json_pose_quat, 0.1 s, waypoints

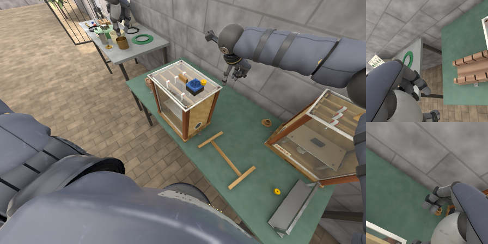R 625 -7 1064, 0 0 -100, 84 -54 0, 52, tips 15 13 124, 24 80 126, 6 80 126, -10 41 66, -22 39 60. L 549 440 1224, 0 31 -95, -100 0 0, 16, tips 15 -25 124, 16 -68 126, 6 -43 74, -10 -40 66, -21 -39 59. Base. Head 21 56. Camera 116 25 1418, 52 20 -83, 36 -93 0
{"right": {"position": [0.625, -0.007, 1.064], "rotation": [0.002, 0.877, 0.481, 0.002], "gripper": 0.052, "thumb": [0.015, 0.013, 0.124], "index": [0.024, 0.080, 0.126], "middle": [0.006, 0.080, 0.126], "ring": [-0.010, 0.041, 0.066], "little": [-0.022, 0.039, 0.060]}, "left": {"position": [0.549, 0.440, 1.224], "rotation": [0.114, -0.697, 0.699, 0.111], "gripper": 0.016, "thumb": [0.015, -0.025, 0.124], "index": [0.016, -0.068, 0.126], "middle": [0.006, -0.043, 0.074], "ring": [-0.010, -0.040, 0.066], "little": [-0.021, -0.039, 0.059]}, "base": [0.000, 0.000, 0.000], "head": [0.365, 0.985]}

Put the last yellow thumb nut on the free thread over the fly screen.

{"right": {"position": [0.634, -0.019, 1.054], "rotation": [0.002, 0.855, 0.518, 0.002], "ring": [-0.010, 0.041, 0.065], "little": [-0.021, 0.039, 0.060]}, "left": {"position": [0.549, 0.440, 1.223], "rotation": [0.117, -0.696, 0.699, 0.113], "index": [0.015, -0.068, 0.126], "middle": [0.006, -0.043, 0.073], "little": [-0.021, -0.039, 0.060]}, "base": [0.000, 0.000, 0.001], "head": [0.363, 0.984]}
